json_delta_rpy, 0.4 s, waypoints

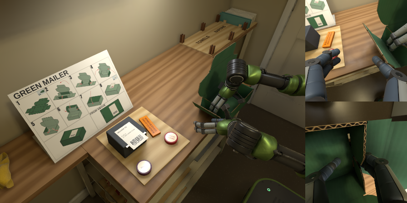R 558 106 35, 16 33 -93, 2 94 34, 37, tips 0 -46 145, 12 8 147, -12 9 147. L 522 261 99, 80 -16 -58, -32 -93 -19, 77, tips 0 48 146, 12 -46 146, -12 -46 146. Base. Camera 317 808 720, 49 -54 -68, -74 -68 1

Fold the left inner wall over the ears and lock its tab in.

{"right": {"position": {"x": 0.3, "y": -22.0, "z": 55.7}, "rotation": {"roll": 1.6, "pitch": 0.2, "yaw": 0.3}, "grip": 0.44, "thumb": {"thumb_x": 0.0, "thumb_y": 9.0, "thumb_z": 0.1}, "index": {"index_x": 0.0, "index_y": 29.8, "index_z": -0.6}, "middle": {"middle_x": 0.0, "middle_y": 28.0, "middle_z": 0.0}}, "left": {"position": {"x": 1.2, "y": 0.1, "z": -0.6}, "rotation": {"roll": -0.6, "pitch": 0.4, "yaw": 0.6}, "grip": 0.60, "thumb": {"thumb_x": 0.0, "thumb_y": -1.6, "thumb_z": -1.0}, "index": {"index_x": 0.0, "index_y": 0.1, "index_z": -0.7}, "middle": {"middle_x": 0.0, "middle_y": -0.4, "middle_z": 0.0}}, "base": {"forward": 0.3, "left": 0.7, "turn_left": 0.0}}
